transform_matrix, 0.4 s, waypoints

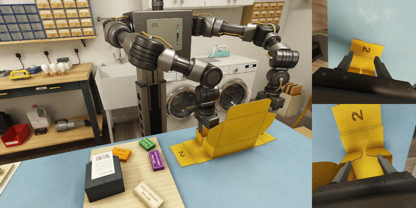R 529 -26 839, 2 7 -100, -99 12 -1, 76. L 565 316 849, 0 -6 -100, 99 -14 1, 60. Base. Camera 963 -462 1304, -81 37 -45, 44 90 -5
right matrix: -0.120 -0.993 0.023 0.529 -0.990 0.121 0.070 -0.026 -0.072 -0.014 -0.997 0.839; gripper: 0.076
left matrix: 0.137 0.991 0.000 0.565 0.989 -0.137 -0.062 0.316 -0.062 0.009 -0.998 0.849; gripper: 0.060
base: 0.000 0.000 0.000

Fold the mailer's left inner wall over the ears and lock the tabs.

right matrix: -0.121 -0.993 0.005 0.531 -0.990 0.121 0.073 -0.027 -0.073 0.004 -0.997 0.828; gripper: 0.077
left matrix: 0.319 0.945 0.076 0.607 0.948 -0.319 -0.010 0.342 0.015 0.075 -0.997 0.807
base: 0.000 0.000 -0.001
